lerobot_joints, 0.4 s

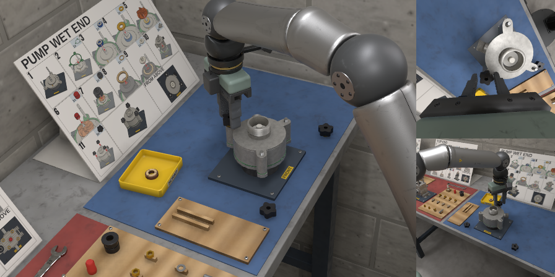R joints 19 31 -9 75 5 74 96, 572 -245 976, 0 0 -100, -83 56 0, 37. Torso joints 405. Camera 71 607 1714, 43 -65 -62, -87 -49 -8
{"j1.pos": 19.1, "j2.pos": 31.3, "j3.pos": -8.8, "j4.pos": 74.9, "j5.pos": 4.7, "j6.pos": 74.1, "j7.pos": 96.1, "grip.pos": 34, "t1.pos": 405.5}

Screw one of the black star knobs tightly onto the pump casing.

{"j1.pos": 25.3, "j2.pos": 31.0, "j3.pos": 0.7, "j4.pos": 74.9, "j5.pos": -0.4, "j6.pos": 73.9, "j7.pos": 48.6, "grip.pos": 34, "t1.pos": 405.5}
